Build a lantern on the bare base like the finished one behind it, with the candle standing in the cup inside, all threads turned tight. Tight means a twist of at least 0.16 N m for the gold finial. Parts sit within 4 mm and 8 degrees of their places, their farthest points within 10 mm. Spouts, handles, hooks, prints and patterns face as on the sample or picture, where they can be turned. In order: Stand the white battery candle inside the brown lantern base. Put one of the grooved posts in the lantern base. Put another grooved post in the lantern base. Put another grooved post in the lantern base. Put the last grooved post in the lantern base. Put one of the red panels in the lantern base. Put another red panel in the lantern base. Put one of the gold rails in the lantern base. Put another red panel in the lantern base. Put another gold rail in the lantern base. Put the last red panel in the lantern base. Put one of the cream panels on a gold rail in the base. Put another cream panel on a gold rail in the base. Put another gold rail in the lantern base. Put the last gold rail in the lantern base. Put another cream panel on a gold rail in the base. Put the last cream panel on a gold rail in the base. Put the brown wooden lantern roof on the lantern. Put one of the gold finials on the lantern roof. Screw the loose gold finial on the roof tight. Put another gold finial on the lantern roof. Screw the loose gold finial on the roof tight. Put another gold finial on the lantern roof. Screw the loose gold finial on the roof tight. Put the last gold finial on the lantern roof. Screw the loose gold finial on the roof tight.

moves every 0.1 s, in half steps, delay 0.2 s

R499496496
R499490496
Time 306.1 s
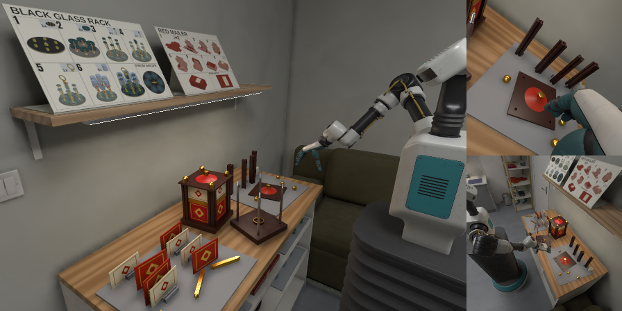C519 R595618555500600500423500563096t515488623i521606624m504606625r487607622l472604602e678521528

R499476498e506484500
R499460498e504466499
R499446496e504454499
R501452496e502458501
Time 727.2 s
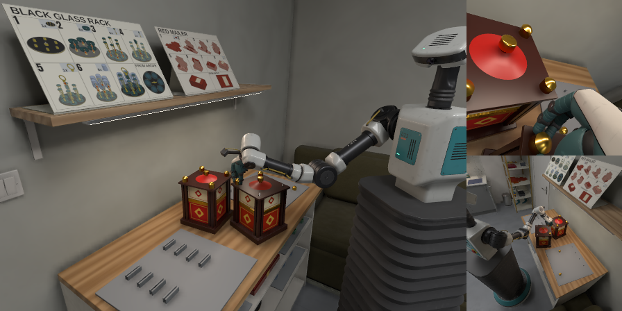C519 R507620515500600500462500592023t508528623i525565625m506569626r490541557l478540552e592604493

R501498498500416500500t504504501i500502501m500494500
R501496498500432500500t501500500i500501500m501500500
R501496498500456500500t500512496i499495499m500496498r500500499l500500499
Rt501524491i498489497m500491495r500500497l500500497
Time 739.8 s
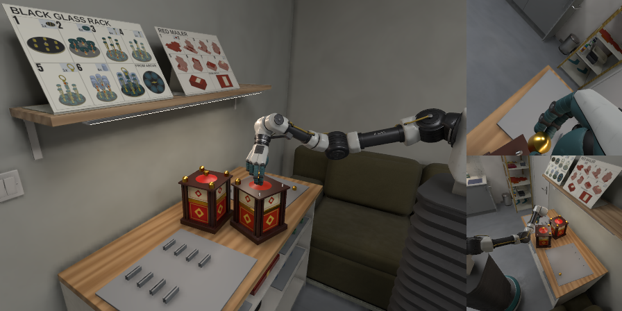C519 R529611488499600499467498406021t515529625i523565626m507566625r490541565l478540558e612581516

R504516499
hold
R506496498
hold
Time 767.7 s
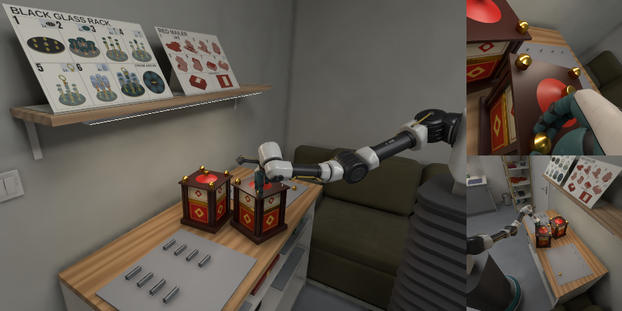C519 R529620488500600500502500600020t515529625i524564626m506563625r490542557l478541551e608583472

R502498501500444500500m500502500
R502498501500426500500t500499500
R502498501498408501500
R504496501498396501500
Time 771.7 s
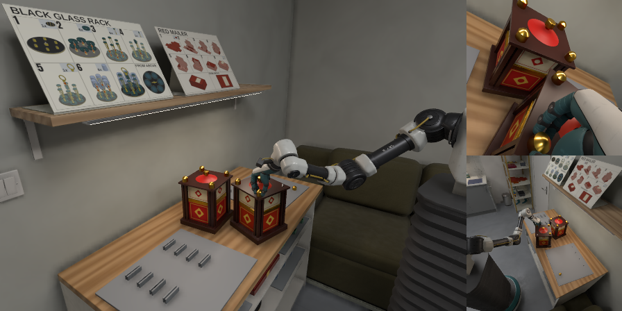C519 R529620488500600499456501590018t515530624i525562626m506563625r490543556l478542551e614596481

R507496502500556500500t500501500i500499500m500499500
R507496502501532502500t501499500i500502500m500502500
R507496502501502502500t501497500i500504500m500504500
R504496501500472500500t500497500i500505500m500505500
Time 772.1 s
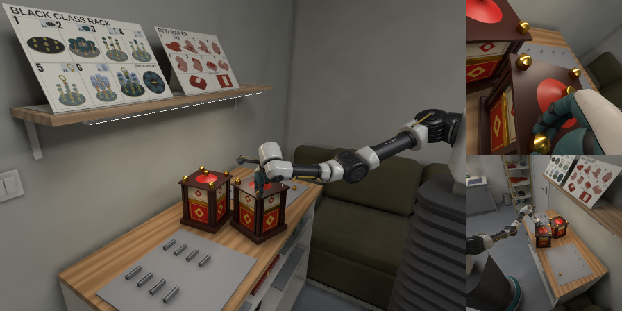C519 R529620488500600500502500600020t515528624i525563626m506563625r490543556l478542551e608583472

R502496501500446500500m500503500
R502496501500428500500t500498500m500501500
R504496501500410500500t500499500i500502500r500498502l500499502
R504496501500398500500i499501500r500499504l501497503
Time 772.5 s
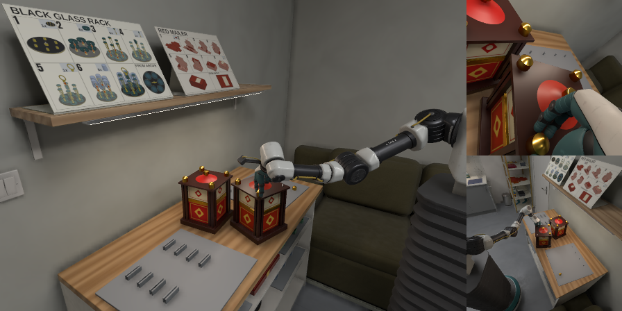C519 R529620488500600500480499598028t515525624i525568626m507568625r490543556l478542551e613594479

R504496499500388500500r500499503l501498505
R504494499500384500500m500501501r500499506
R504494499498384501500
R503496497498386501500r500499505l500500502
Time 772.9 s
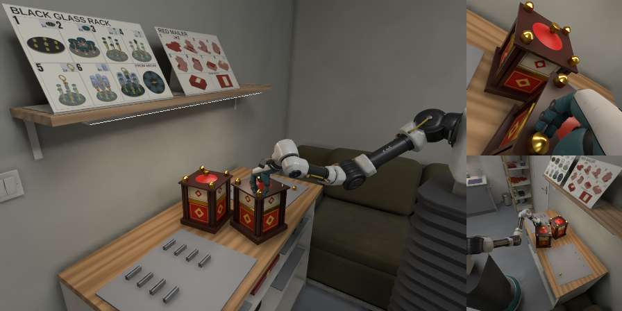C519 R529620489500600501421499561029t515524624i524569626m507568625r490541560l479539555e621603501

R501496498498386499500r500500502l500500502
R501494498498388499500r500500502
R502492499498396501500l500500502
R502494499496408501500
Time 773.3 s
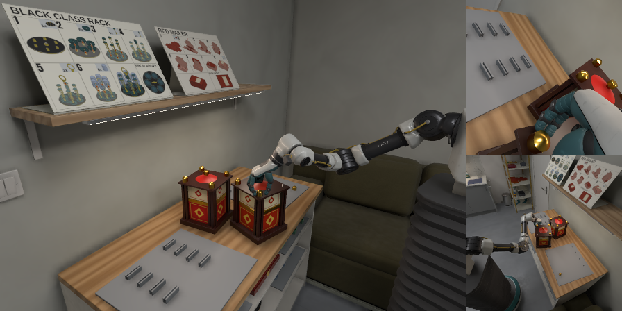C519 R529621488500600501401500487030t515524624i524569626m507569626r490540565l478539558e624593526

R500494500496414499500t500505500i500493500m500494500
R498494501498416499500
R500496500498418501500t500505500i500495499m500499499
R504496499498432501500t500505500i500499499
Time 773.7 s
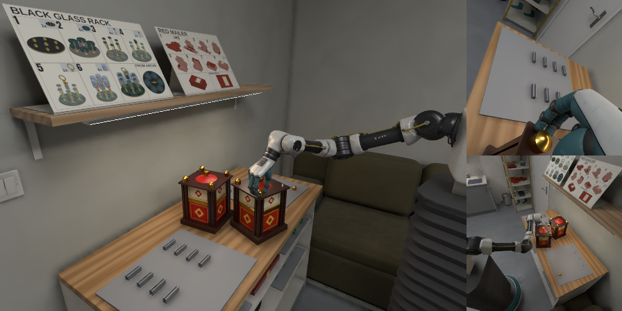C519 R529620488500600500428500431025t515527625i524567626m507567626r490540566l478539559e620586527

R506496498500456500500t500504500m500501499
R504496501501490502500t500502499i499496499m500497499
R504496501501518502500t500506498i499494499m500495499r500500498l501500498
R502496501501550502500t501511496i499492498m500493498r500500497
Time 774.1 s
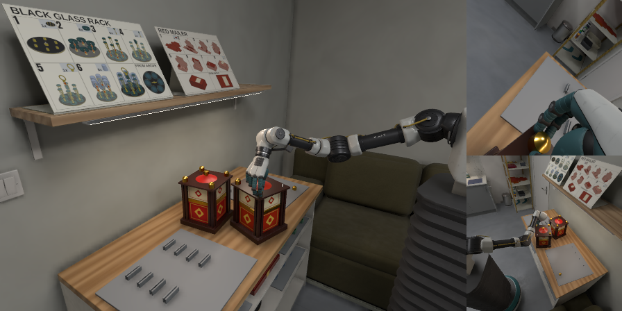C519 R529620488500600499460500408021t515530625i524565626m506567625r490540566l478539559e615584519

R502496501502572499500t501512496l501501497
R504494501500584500500t501513496i499493498m499494498r500500497
R504494499500586500500m499493498r500500497l501500498
R502496499501588502500r500500497l500500498
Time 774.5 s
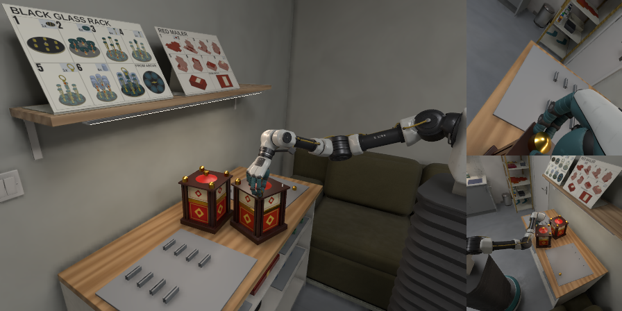C519 R529620488500600500426500433017t515531624i524563625m507565625r490540563l479540556e621586529

R502496499501598502500t501511497r500500497l500500498
R502496501501606502500t501508498i499495499m500496499l500500498
R502496501500612500500t501509498r500501497l500501498
R502496501502616499500t501510497i498494498m500495498l500501498
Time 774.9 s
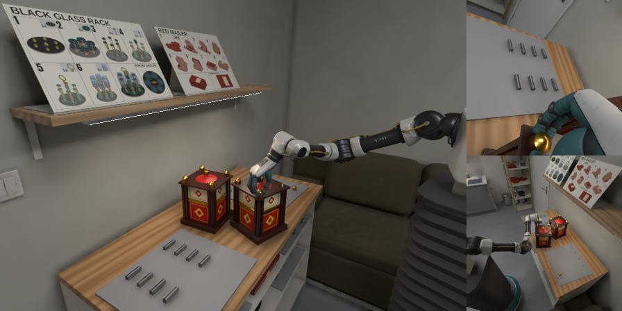C519 R529620488500600499402499483017t515531624i524563625m506564625r490540560l479540554e624595524

R502496501502616499500t500510497l500501498
R503496503502616499500t500511497r499501499
R503494503502614499500l500501499
R505494503504610499500
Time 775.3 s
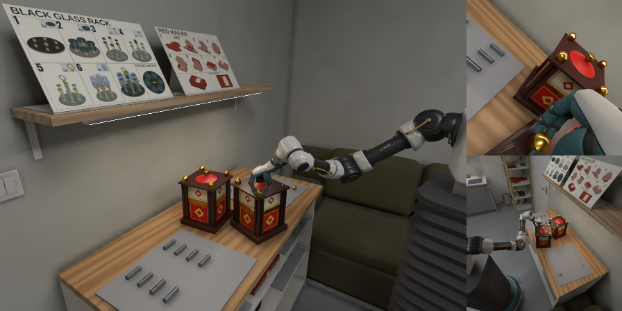C519 R529621488500600499418500558018t516530624i524562625m506564625r490541557l478541552e619603496

R505494503504600499500t500512497r500501499
R505494505502586499500t500511497i499495499
R507494504502566501500t500505499i500498500m500498500
R507494504502548501500t501500500i500501500m500501500r500499501
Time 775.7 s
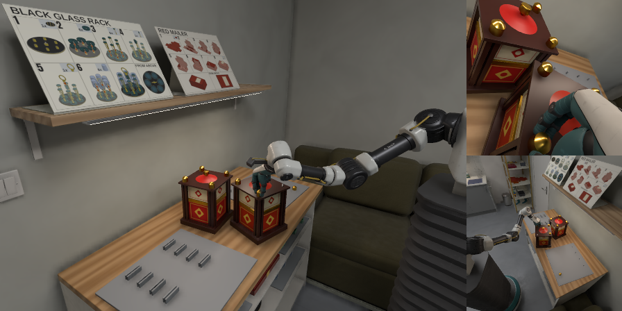C519 R528620488500600500477500597018t516530624i524562625m506564625r490542556l478542551e611591476

R507496502502526499500t500498500i500503500m500503500
R507496502500510500500t500497500i500504500m500504500
Rm500503500
hold
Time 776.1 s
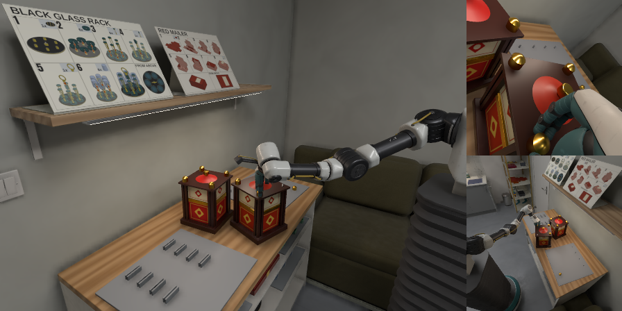C519 R529620488500600501506499600023t516527625i524564625m506566625r490541557l478542551e608582471

hold
hold
R504496499500488500500
R504496499500474500500
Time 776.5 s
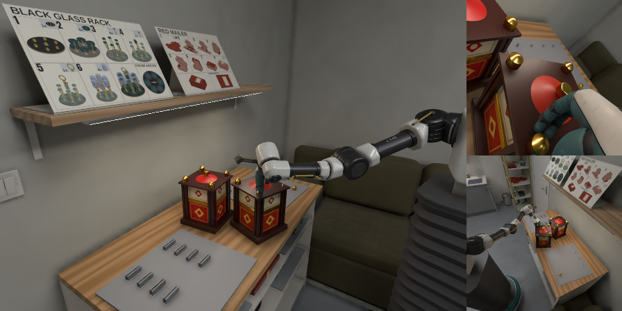C519 R529620488500600501506499600027t516525625i524567626m507568625r490541557l478542551e608582471

R504496501500452500500i500502500r500500502l500498503
R502496501498434501500m500501500r500499506l500499503
R504496501498416501500l501498506
R504496501500402500500r500500503l501500503
